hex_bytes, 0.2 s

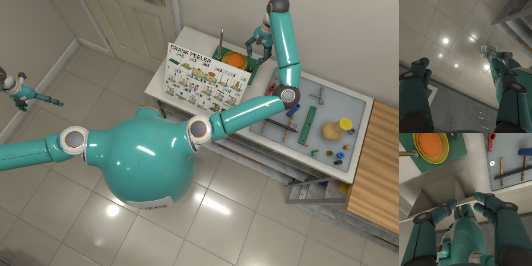R 241 808 602, -10 99 -10, 75 1 -66, 30, tips 0 -24 146, 12 23 147, -12 23 147. L -672 854 393, 0 100 0, 100 0 10, 126, tips 0 75 145, 12 -74 147, -12 -74 147. Base. Camera 1131, 0 95 30, 100 0 0

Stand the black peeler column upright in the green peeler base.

8049DC8C884E7C29C2C31800800800800800800800800800800800800800800800000800800800800800800800800800800800800
